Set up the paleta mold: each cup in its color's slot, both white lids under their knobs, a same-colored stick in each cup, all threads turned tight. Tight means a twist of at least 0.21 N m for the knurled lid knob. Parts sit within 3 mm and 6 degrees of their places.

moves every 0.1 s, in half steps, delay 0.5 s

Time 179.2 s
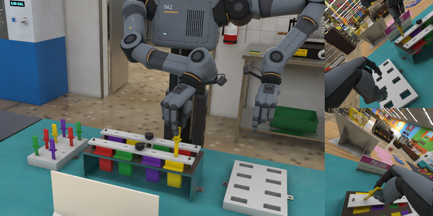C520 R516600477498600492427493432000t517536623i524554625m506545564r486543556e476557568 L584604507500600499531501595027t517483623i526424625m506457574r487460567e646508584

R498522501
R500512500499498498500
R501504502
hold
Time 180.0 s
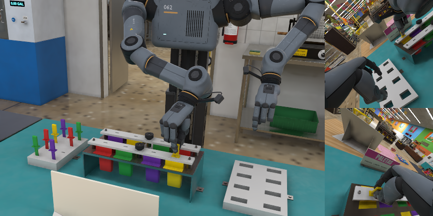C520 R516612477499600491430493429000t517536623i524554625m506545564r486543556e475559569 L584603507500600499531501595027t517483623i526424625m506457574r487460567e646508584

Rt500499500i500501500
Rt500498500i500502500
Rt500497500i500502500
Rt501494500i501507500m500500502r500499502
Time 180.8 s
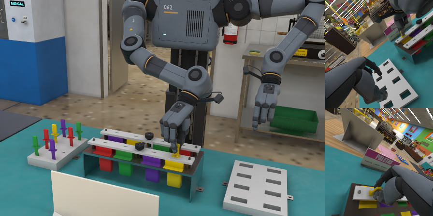C520 R516613477499600492430493429001t516533623i524557625m506545564r486543556e474559569 L584604507500600499531501595027t517483623i526424625m506457574r487460567e646508584

R500498500r500500504
R500496500
R500486500m500500501
R498474501
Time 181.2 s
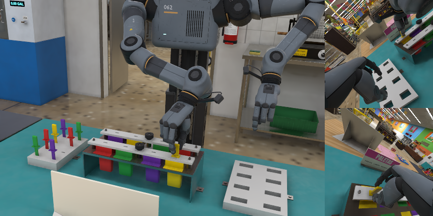C520 R516613478499600492430493429009t517528623i525564625m506544570r487540563e474559569 L584604507500600499531501595027t517483623i526424625m506457574r487460567e646508584

R489462506
R476456515501500502500
R449462529503500500500
R425474544
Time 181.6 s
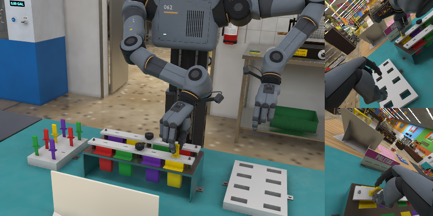C520 R516611477499600491430493429009t517529623i525564625m506544574r487540566e474559569 L584604507500600499531501595027t517483623i526424625m506457574r487460567e646508584

R408488552503500500500e400522535
R402498554503500500500
R403506556
R406510556504500499500
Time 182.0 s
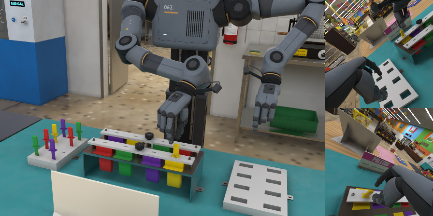C520 R509602482499600492430494428009t517529623i525564625m506544575r487540566e466559570 L584604506499600499531501595027t517483623i526424625m506457574r487460567e646508584

R408514555e420510560
R407516553504500502500e423502563
R405516555504500502500e426500568
R405514555e430496573
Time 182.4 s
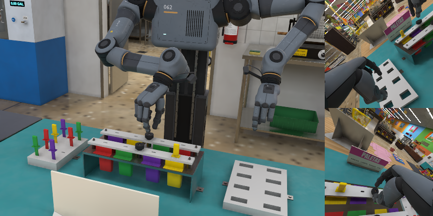C520 R491602492499600493431494428009t517529623i525564625m506544575r487540566e445565579 L584603507500600499531501595027t517483623i526424625m506457574r487460567e646508584

R408514555504498499500e434490574
R408514555e440484578
R407516553503500500500e444478580
R408516552503500500500e450470577
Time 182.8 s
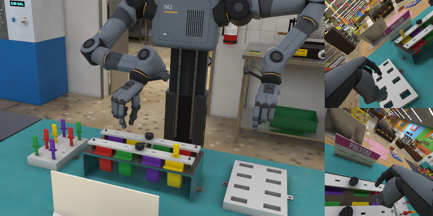C520 R471605503499600495431496428009t517529623i525564625m506544575r487540566e429566593 L584604507500600499531501595027t517483623i526424625m506457574r487460567e646508584

R409516554e454466576
R411516552503500500500e460462574
R414520550e466460569
R420524545502500499500
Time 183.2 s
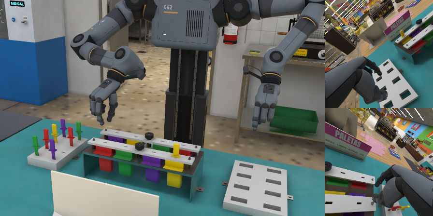C520 R451608515500600497431497427009t517529623i525564625m506544575r487540566e415563610 L584603507500600499531501595027t517483623i526424625m506457574r487460567e646508584

R434530539
R447530530503500500500
R468528518
R488524507
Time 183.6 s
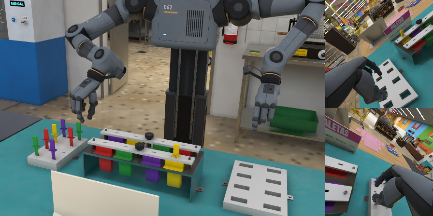C520 R432612526500600498431498427009t517529623i525564625m506544575r487540566e406555626 L584603507500600499531501595027t517483623i526424625m506457574r487460567e646508584

R497516503
hold
hold
hold
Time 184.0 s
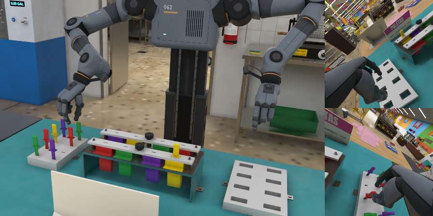C520 R420619533500600500431500427009t517529623i525564625m506544575r487540566e404550634 L584603507500600499531501595027t517483623i526424625m506457574r487460567e646508584

hold
R499508496
R498518494498500501500
R496528495
R499532498t500502500i499496499
R500528500t500504500i499494499
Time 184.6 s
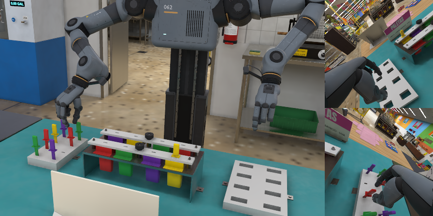C520 R420620533500600500431500427009t517529623i525564625m506544575r487540566e404551634 L584603507500600499531501595027t517483623i526424625m506457574r487460567e646508584

R500520500t500504500i499495500
R500510500t500504500i500496500
Rt500504500i500496500
Rt500504500i499495500
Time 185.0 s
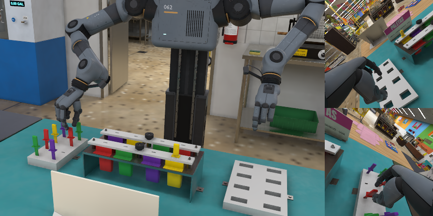C520 R419624532500600499431499427009t517529623i525564625m506544575r487540566e406554634 L584604507500600499531501595027t517483623i526424625m506457574r487460567e646508584

Rt500504500i500496500
Rt501501499i500498499
Rt501505498i500495497m500500499r500500499
Rt501509497i499491496m500500497r500500497
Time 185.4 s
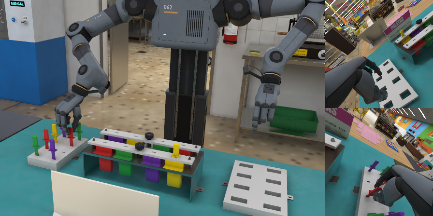C520 R420628532500600499431499427001t517533623i524557625m506544575r487540566e406556634 L584604507500600499531501595027t517483623i526424625m506457574r487460567e646508584

Rt501510497
R500498500m500500497r500500497
R500484500m500500497r500500497
R500468500i499491497m500500497r500500497
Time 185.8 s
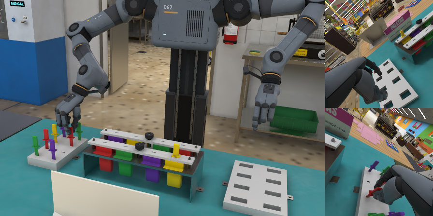C520 R420628532500600499431499427000t517535623i524555625m506544575r487540566e406556634 L584604507500600499531501595027t517483623i526424625m506457574r487460567e646508584

R500448500m500500497r500500497e484468500
R503430500
R510410497m500500497r500501497
R522402492
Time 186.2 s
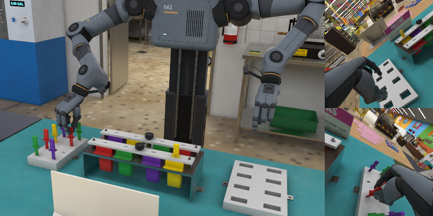C520 R420628532500600499431499427000t516536623i524554624m506544571r487540563e406555634 L584604507500600499531501595027t517483623i526424625m506457574r487460567e646508584

R541404484m500500497
R561414476501502502500t503509497r500501499e500496453
R580430471
R590446468500502500500
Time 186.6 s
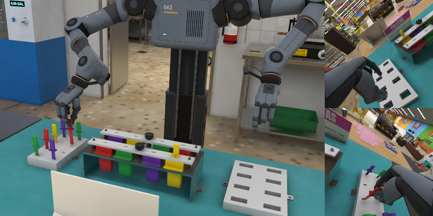C520 R420615532500600499431499427000t516536623i524554625m506544568r487540559e403548634 L584604507500600499531501595027t517483623i526424625m506457574r487460567e646508584

R597464464
R602476463
R603486462497500500500e549530408
R603492462
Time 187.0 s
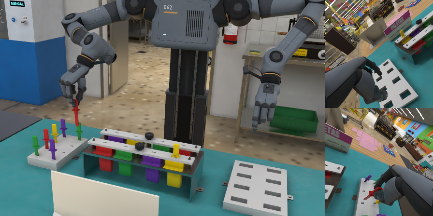C520 R432594527499600499431498428000t516536623i524554625m506544564r487542557e403547625 L584603507500600499531501595027t517483623i526424625m506457574r487460567e646508584

R605496463
R605498463499502498500
R605498463e570512422
R603496462497500500500e574504426
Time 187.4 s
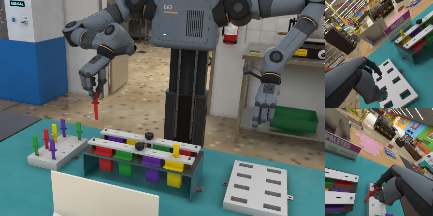C520 R451588521499600499430498428000t516536623i524554625m506544564r487542557e411555607 L584604507500600499531501595027t517483623i526424625m506457574r487460567e646508584

R603496462497500500500e579500433
R605496463e584498439
R603498465497502500500e587494445
R600500464e586490450
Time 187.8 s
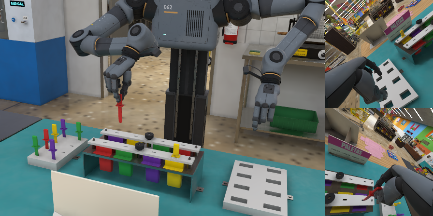C520 R476587512499600497430498429000t516536623i524554625m506544564r487542557e426560589 L584604507500600499531501595027t517483623i526424625m506457574r487460567e646508584

R597504464497500500500e585486459
R591510466e578476462
R578516472496500498500e560464466
R560522479e543460470
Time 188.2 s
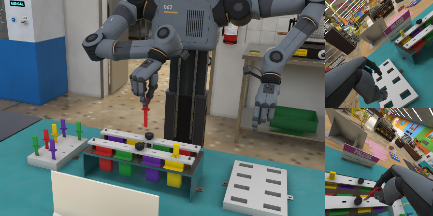C520 R496587505499600496429497429000t516536623i524554625m506544564r487542557e444559576 L584604507500600499531501595027t517483623i526424625m506457574r487460567e646508584

R534526488e522470482
R512524495e506486492
R500514500
hold
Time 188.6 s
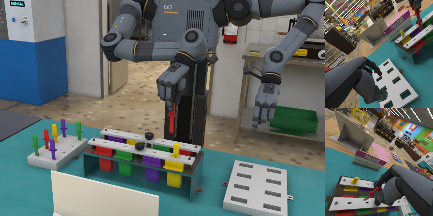C520 R516588497498600495429495430000t516536623i524554625m506544564r487542557e460554567 L584604507500600499531501595027t517483623i526424625m506457574r487460567e646508584

hold
hold
hold
R498502501
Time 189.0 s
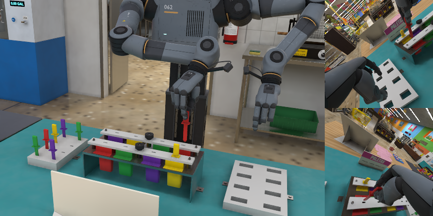C520 R523593495499600494429495430000t516536623i524554625m506544564r487542557e464550565 L584604507500600499531501595027t517483623i526424625m506457574r487460567e646508584

R498504504498500501500
R499506508497500503500
R498506510496500501500
R499506508496500501500
